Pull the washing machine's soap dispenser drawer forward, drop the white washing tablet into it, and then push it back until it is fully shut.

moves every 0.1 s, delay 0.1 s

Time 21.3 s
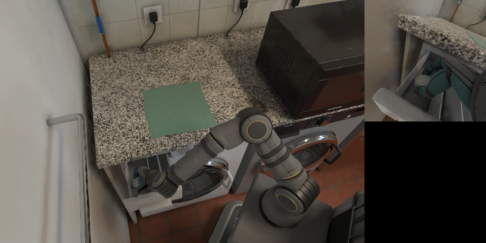C554 R456725342459590489473500596036t513515604i518563605m504564605e546644350

R499526508t501511498i499493499m500496499
R499518506t500504500i500498500m500499500
Rt500499500i500501500m500501500
Rt500499500i500501500
Rt500499500i500502500m500502500
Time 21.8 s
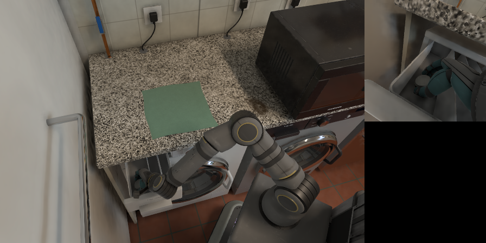C554 R455733344459590489473500596039t513514605i518565605m504565605e543648351

Rt500498500i500502500m500503500
Rt500494500i500506500m500506500
Rt500493500
Rt500495500m500504500
Ri500502500
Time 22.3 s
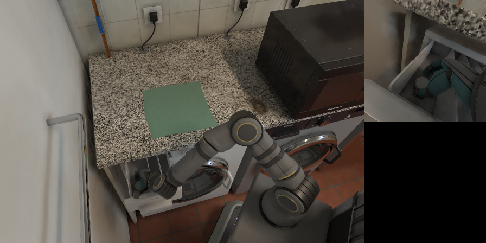C554 R455733344459590489473500596050t513508605i518570605m504571605e543648351

hold
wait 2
R501488498
R502476495e509489498
R503460492e515482495
R504451488501500500500e518477491
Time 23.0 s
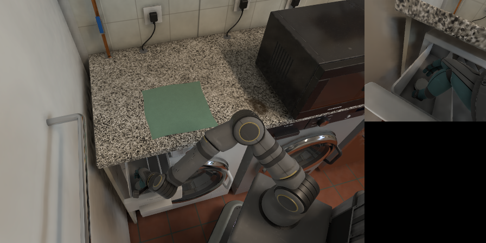C554 R456728343459590489474500596052t513507605i518572605m504572605e546645350

R508448479505500500500e516475483
R513451469510501500500e512475476
R521462455516502500500e503480468
R527475443520502500500
R531486435523502500500
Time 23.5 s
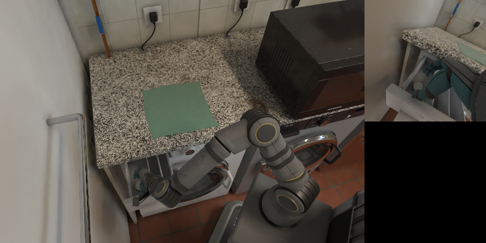C554 R461711330459591502475487596052t513507605i518572605m504572605e549636341

R533494432524502500500
R534507435524502501500
R533523442524502501500
R528542458524502501500
R522558475524502501500e460545451
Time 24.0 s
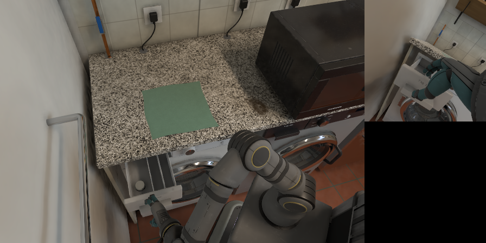C554 R473715307459586532478457587052t513507605i518572605m504572605e537642324

R516567490521501500500e468546448
R512567500517501500500e477542449
R506554512511501500500e486531466
R501538522
R495521533
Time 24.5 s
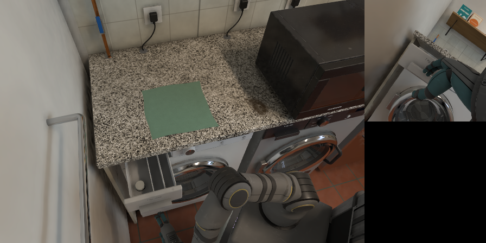C554 R478738308460576550479439576052t513507605i518572605m504572605e528657308

R491509540
R487503550500500500500
R484500558
R483500564
R482500566
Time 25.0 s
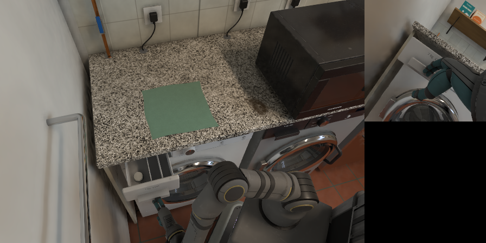C554 R473740326460576551479438576052t513507605i518572605m504571605e528655316

R482500566m500502500
R483500564
R485499557
R488499547m499502500
R491499535
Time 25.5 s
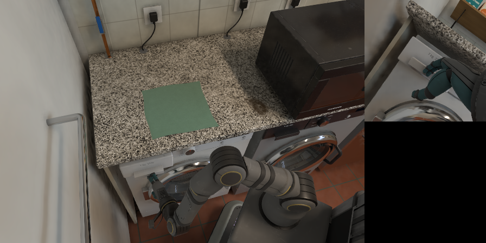C554 R467740349460576551479438576052t513507605i518572605m504571605e529654325

R493499525m499503500
R495500519
R496500516
R497500515m500504500
R496501517
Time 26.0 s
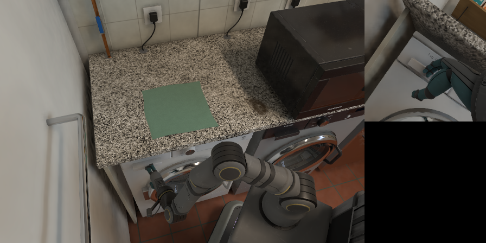C554 R465739356459576551479438575050t513507605i518572605m503567604e529654328

Rm500509501
Rm500512501
Ri500502500m500515502
Ri500503500m500518502
Ri500504500m499520502
Rm499521502
R497504509t500499500i500505500m499523501
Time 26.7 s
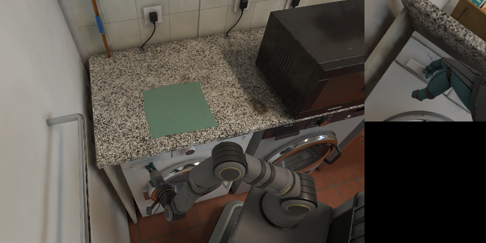C554 R465739357459575552480437575047t513507605i518570605m504564604e529654328

R500503500t500494500i500512500m499531500
R504502487t500488500i500519499m499539497
R508496473t500484499i500524496m499544493
R512487461i500522494m500543488
R514478452i500511496m500534487
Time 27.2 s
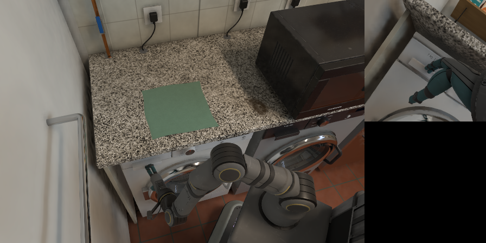C554 R466739351460576552480438576081t513492604i518593603m503602602e529653325

R515472448i500498501m500504498
R513472454i500493503m500481507
R510477465t500499500m500476510
R506486479m500483506
Rm500492502
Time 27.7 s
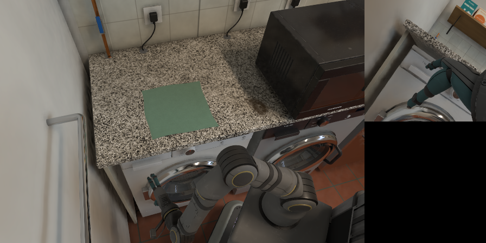C554 R471729334459576551479438576081t513489603i518590604m503593605e533646319

R502497497
hold
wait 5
R500500502
hold
hold
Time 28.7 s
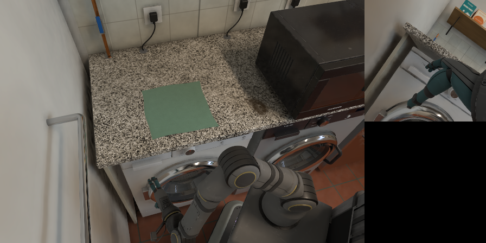C554 R471729333460576551479438576081t513489603i518590604m503590605e534646319

hold
hold
hold
hold
hold
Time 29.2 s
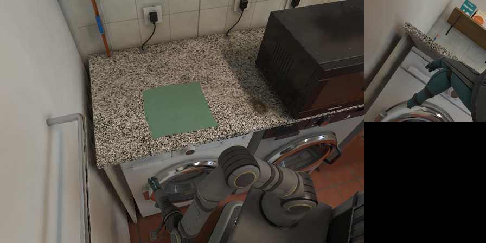C554 R471729334460576551479438576081t513489603i518590604m503590605e534646319

hold
hold
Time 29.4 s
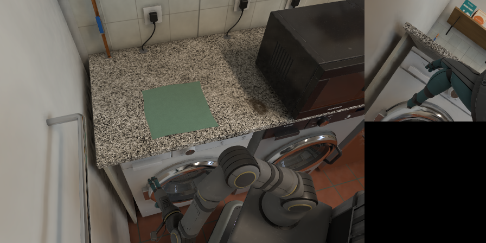C554 R471729334460576551479438576081t513489603i518590604m503590605e534646319

hold
hold
hold
hold
hold
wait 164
done
